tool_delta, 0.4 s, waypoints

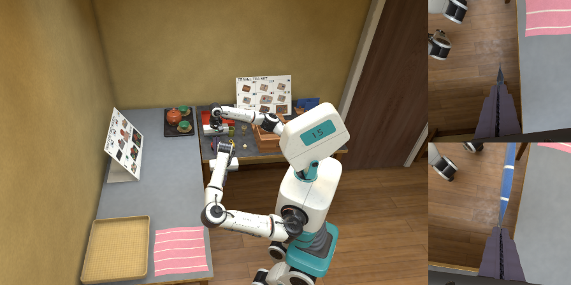R 15 1163 1271, 1 99 -13, -99 0 -13, 2. L 44 1164 1049, -3 99 13, -99 -1 -15, 2. Base. Camera 2227, 0 65 76, 100 0 0

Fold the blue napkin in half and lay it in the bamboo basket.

R498500501500500500501 L499500501500500500498 B517500526
